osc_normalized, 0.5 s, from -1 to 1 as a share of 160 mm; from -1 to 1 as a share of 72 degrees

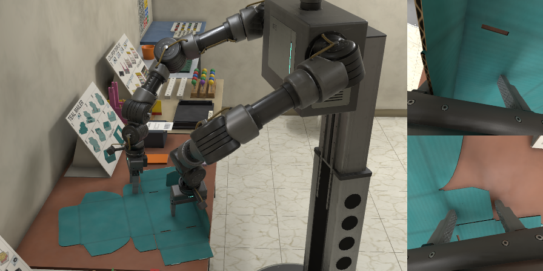R 597 -186 15, 10 6 -99, 3 -100 -5, 70. L 440 17 17, 2 -35 -94, 100 6 -1, 85. Camera 680 1389 1006, -19 -87 -45, -98 22 -1

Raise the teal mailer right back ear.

[-0.002, 0.067, 0.151, 0.000, 0.000, 0.000, -0.27, 0.000, 0.000, 0.000, 0.000, 0.000, 0.000, -0.55]
